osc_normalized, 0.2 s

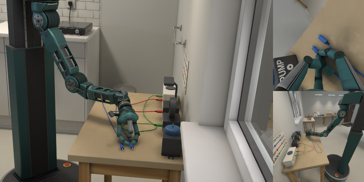R 683 69 774, 60 -29 -74, -67 33 -67, 16, tips 0 29 105, 9 5 149, -9 5 149. Base. Camera 1716 -824 1487, -71 62 -33, 65 76 5

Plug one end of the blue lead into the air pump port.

[0.001, 0.001, 0.062, -0.014, 0.003, 0.039, 0.98, 0.000, 0.000, 0.000, 0.000, 0.000, 0.000, 0.000, 0.000, 0.000, 0.000, 0.000, 0.000]
